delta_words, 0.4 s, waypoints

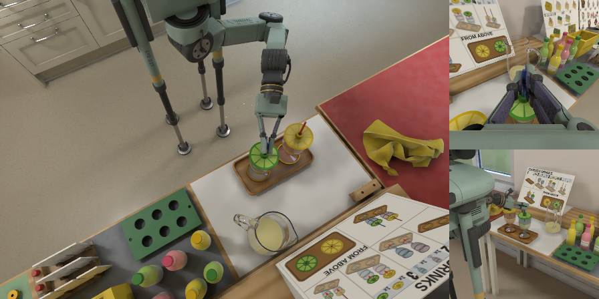R 111 671 273, -9 36 -93, -100 0 9, 4. Base. Camera 905, -1 93 37, 100 1 0

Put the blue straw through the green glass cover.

R down 4 tipaway 0 close 4 B500500500
